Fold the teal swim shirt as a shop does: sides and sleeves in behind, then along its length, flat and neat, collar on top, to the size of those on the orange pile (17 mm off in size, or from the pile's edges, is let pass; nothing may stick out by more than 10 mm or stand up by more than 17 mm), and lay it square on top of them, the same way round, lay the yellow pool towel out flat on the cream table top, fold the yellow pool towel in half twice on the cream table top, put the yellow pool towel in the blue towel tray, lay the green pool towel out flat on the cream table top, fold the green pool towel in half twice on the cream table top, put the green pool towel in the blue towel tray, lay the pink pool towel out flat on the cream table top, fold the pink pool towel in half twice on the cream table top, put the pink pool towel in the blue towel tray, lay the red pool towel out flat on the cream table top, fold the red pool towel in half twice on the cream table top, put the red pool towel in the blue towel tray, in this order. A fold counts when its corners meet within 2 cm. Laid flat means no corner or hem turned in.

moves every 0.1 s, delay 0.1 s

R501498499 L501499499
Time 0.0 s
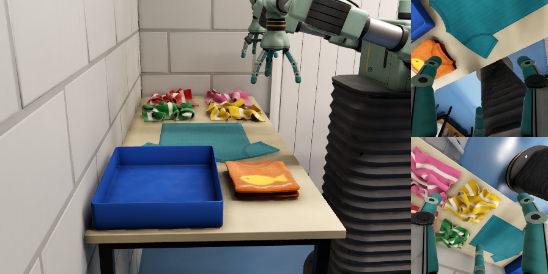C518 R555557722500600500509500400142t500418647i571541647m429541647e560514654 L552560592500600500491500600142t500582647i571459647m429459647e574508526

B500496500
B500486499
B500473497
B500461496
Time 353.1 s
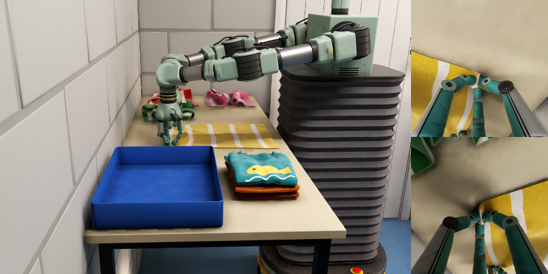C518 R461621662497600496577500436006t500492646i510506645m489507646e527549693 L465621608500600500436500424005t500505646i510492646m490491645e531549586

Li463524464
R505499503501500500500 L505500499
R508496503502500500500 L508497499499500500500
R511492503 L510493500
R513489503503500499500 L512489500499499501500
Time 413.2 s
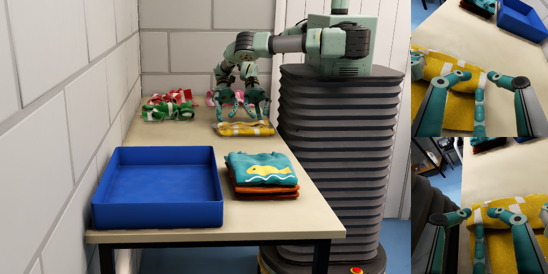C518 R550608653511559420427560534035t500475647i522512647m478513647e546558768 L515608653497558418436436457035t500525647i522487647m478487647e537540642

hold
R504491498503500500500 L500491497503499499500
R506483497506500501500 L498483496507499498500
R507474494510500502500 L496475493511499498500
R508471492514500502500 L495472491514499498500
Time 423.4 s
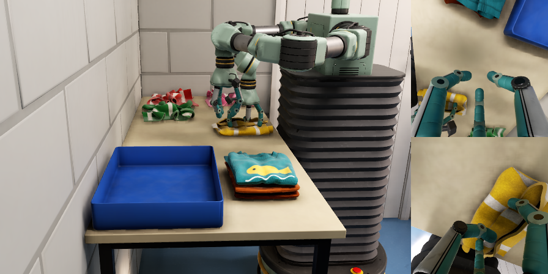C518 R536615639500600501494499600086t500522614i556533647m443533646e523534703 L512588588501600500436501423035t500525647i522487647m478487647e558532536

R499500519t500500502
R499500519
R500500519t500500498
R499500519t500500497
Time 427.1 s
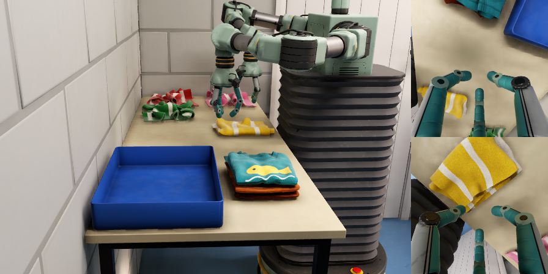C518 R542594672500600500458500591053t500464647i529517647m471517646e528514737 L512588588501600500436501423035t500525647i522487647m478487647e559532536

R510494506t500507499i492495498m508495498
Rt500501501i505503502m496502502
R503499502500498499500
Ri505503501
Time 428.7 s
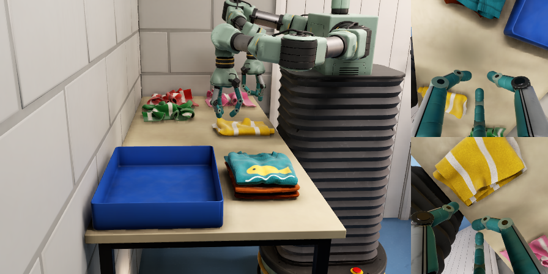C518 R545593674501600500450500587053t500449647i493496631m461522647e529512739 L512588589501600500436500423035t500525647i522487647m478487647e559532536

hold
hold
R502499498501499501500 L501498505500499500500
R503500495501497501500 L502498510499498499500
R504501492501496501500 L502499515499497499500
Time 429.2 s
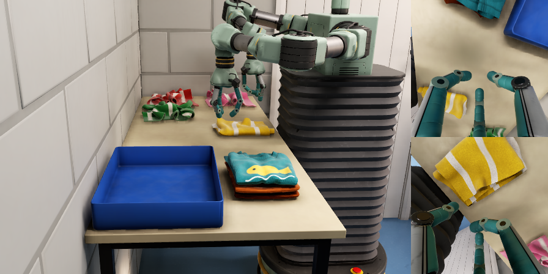C518 R545593674500600500450500587055t500449647i491495629m461522647e529512738 L512588589501600500436501423035t500525647i522487647m478487647e558532536

R505501490501495500500 L501499518498497498500
R506502488502494500500 L501500521498496498500
R506502486502493500500 L501500524497495497500
R507503485502492501500 L502501526497494497500
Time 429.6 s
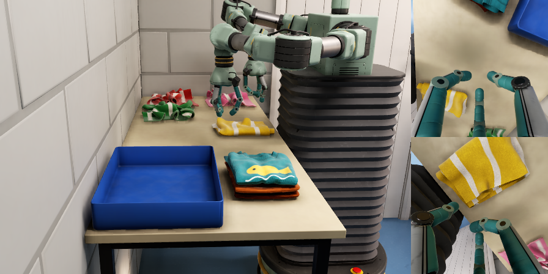C518 R546593671500600502446499584055t500449647i491495629m461522647e528512733 L512588594503600499438500421035t500525647i522487647m478487647e555532539

R507504484502491501500 L502501528497494497500
R507505484502491501500 L502502531496494497500
R507506484502491501500 L502503532496494497500
R507507484502492501500 L503503534496493496500
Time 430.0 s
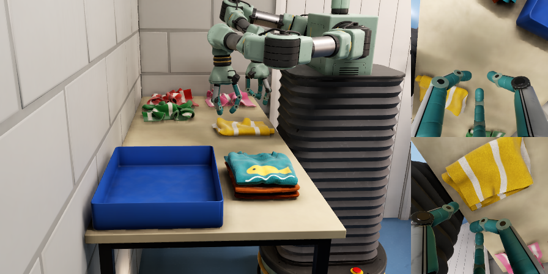C518 R548595666499600504438496578055t500449647i491495629m461522647e526512725 L513589602506600495444500417035t500525647i522487647m478487647e549532546

R507507484501492501500 L503504535496493496500
R507508484501492500500 L503504536495493496500
R506509484501492500500 L503505536495493497500
R506510485502493500500 L504506536495493497500
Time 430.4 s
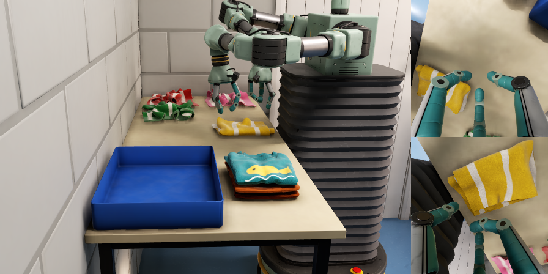C518 R550597660498600506431494572055t500449647i491495629m461522647e525513716 L514591612511599491450498414035t500525647i522487647m478487647e541533556

R506511486501493501500 L504507536495492497500
R505511487501495501500 L504507536495492496500
R505512489501495501500 L504507536495492496500e484512540
R504512490 L504508536495493497500e486512539
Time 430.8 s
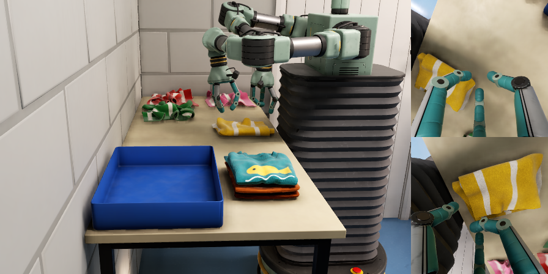C518 R551601656497600508426493567055t500449647i491495629m461522647e525515709 L515593623516598487457495410035t500525647i522487647m478487647e535535568

R503512491 L504510536495493497500
R502512493500499500500 L505512535495493497500
R502513494 L505512534495493497500
R502514495 L505512532495493497500
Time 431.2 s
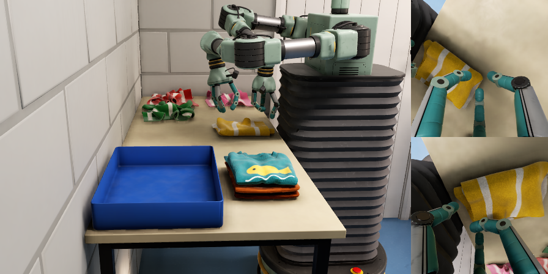C518 R552605652496600508424492565055t500449647i491495629m461522647e524518704 L516596634521596483464491407035t500525647i522487647m478487647e531538580

R502514495 L505512531495493498500
R502514496 L505513529495494498500
R502515496 L505513527495494498500
R501515497 L505512525495495498500
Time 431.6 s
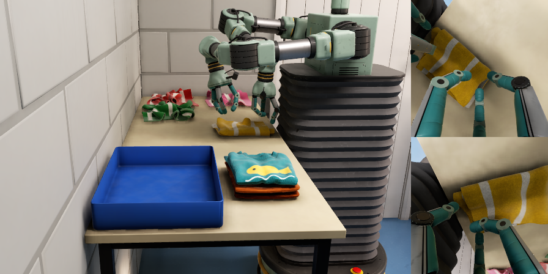C518 R552610651497600508424492564055t500449647i491495629m461522647e524522701 L517601644525595479471487405035t500525647i522487647m478487647e529541592

R501514498 L505512523496495498500
R501513499 L505511521496496498500
R501511499 L505510519497496499500
R501510499 L504508516497497499500
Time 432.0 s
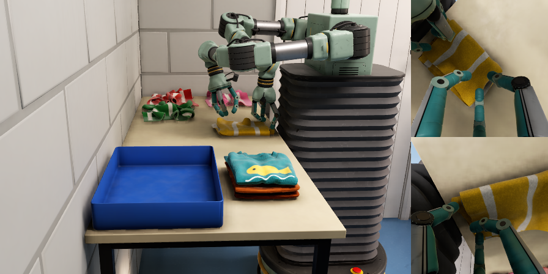C518 R552615650496600508424492565055t500449647i491495629m461522647e524526700 L518605652529593476476482405035t500525647i522487647m478487647e529544601

R501508500 L503507513498497499500
R501505500 L502504509
hold
L502500502
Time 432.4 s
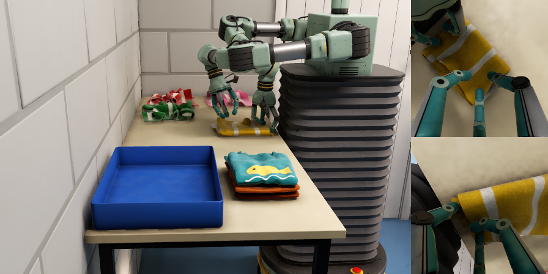C518 R552618650496600508424492564055t500449647i491495629m461522647e524528699 L519608656531591474479480404035t500525647i522487647m478487647e529546607

hold
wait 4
R501500499 L501499499
hold
hold
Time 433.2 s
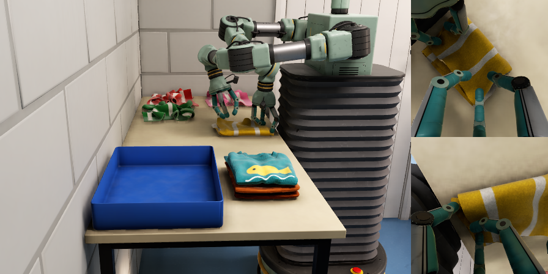C518 R552618650496600508424492564055t500449647i491495629m461522647e524528699 L519608657531591474479480404035t500525647i522487647m478487647e529546608

hold
hold
R501500500
hold
R501501500
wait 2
R501501500
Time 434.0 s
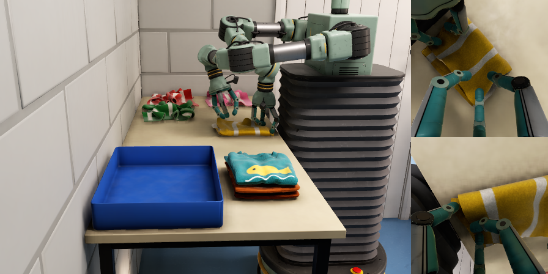C518 R552619650496600508424492564055t500450647i491495629m461523647e524529699 L519608656531591474479480404035t500525647i522487647m478487647e529546608

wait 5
R501501500
hold
hold
hold
Rm483510499
hold
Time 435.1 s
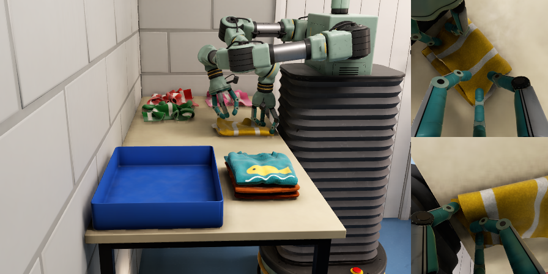C518 R552619650497600508424492564055t500450646i491495629m460523647e524529699 L519608656531591474479480404035t500525647i522487647m478487647e529546608

hold
Rm488507500
hold
hold
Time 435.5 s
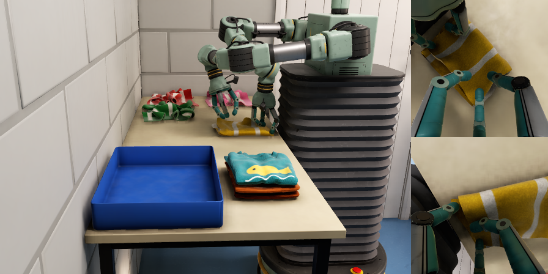C518 R552619649497600508424492564068t500450646i491495629m444533647e524529699 L519608656531591474479480404035t500525647i522487647m478487647e529546608

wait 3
L501501500
L501502500
L501505500
L501506500
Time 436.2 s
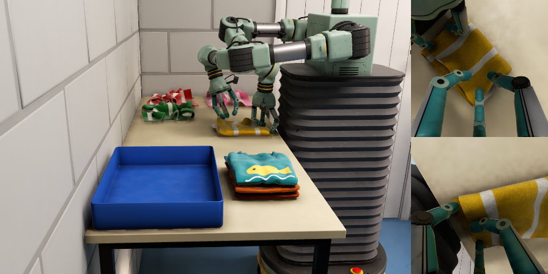C518 R552619649497600508424492564070t500450646i491495629m441534647e524529699 L519608656531592474479480404035t500525647i522487647m478487647e529546608

L501507500
L501507500
L501507500
L501507500
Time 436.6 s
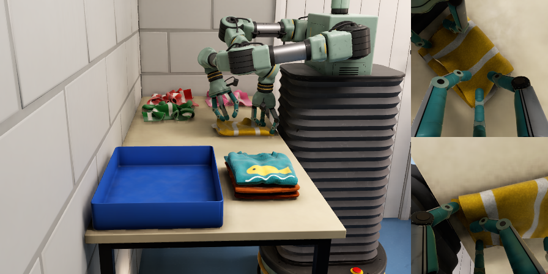C518 R552619649497600508424492564070t500450646i491495629m441534647e524529699 L519611656531591474479480404035t500525647i522487647m478487647e529548608

L501507500
L500506500
L499505501
L497504503
